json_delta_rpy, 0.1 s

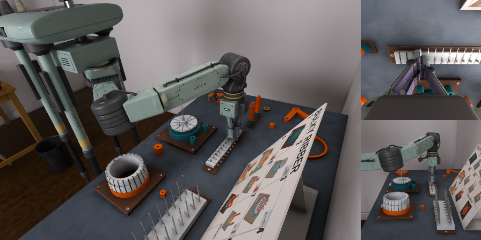R 730 114 43, 0 0 -100, 0 -100 0, 1. Base. Camera 983 -438 516, -55 62 -55, 79 60 -11

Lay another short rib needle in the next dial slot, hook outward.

{"arm": {"position": {"x": -4.0, "y": -0.7, "z": 11.7}, "rotation": {"roll": 0.0, "pitch": 0.0, "yaw": -0.2}, "grip": 0.00}}
